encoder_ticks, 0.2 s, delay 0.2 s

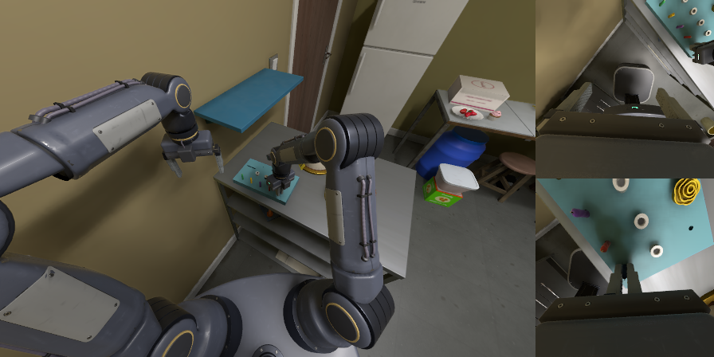R joints -24 47 -19 94 -8 45 -10, 500 -124 46, 0 0 -100, 45 -89 0, 7. L joints -28 16 -5 87 -17 86 26, 424 138 309, 0 0 -100, 0 -100 0, 110. Torso joints 535. Base. Camera 49 -10 694, 63 -9 -77, -13 -99 0
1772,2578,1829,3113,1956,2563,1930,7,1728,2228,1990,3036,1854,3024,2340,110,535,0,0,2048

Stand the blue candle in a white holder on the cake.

1765,2561,1828,3109,1954,2584,1931,0,1728,2227,1990,3036,1854,3024,2340,110,535,0,0,2048
